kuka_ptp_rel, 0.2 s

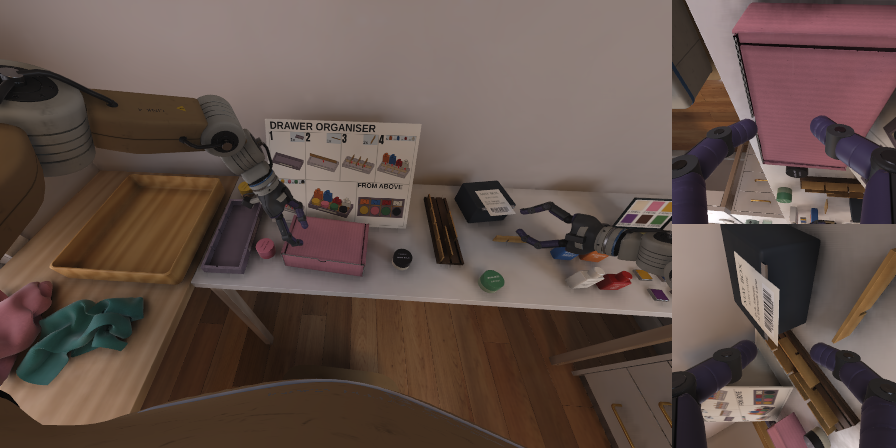R joints 70 58 -122 53 21 35 -77, 547 -450 101, 67 52 -52, -55 -12 -83, 40, tips 0 -29 146, 0 28 147. L joints 95 21 -119 75 -46 29 -28, 444 131 115, -11 -41 -91, 99 -3 -11, 40, tips 0 28 146, 0 -28 146. Torso joints 551. Base. Head 6 52. Camera 94 6 614, 61 6 -79, 10 -99 0

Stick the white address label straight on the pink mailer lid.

R: PTP_REL {A1 0.04, A2 0.04, A3 -0.03, A4 0.09, A5 0.00, A6 -0.04, A7 -0.03}
L: PTP_REL {A1 0.22, A2 -1.05, A3 -0.84, A4 -5.28, A5 1.28, A6 1.44, A7 -3.27}
L: GRIP(41.0)
L: SET_thumb({thumb_x 0.0, thumb_y 0.9, thumb_z -0.2})
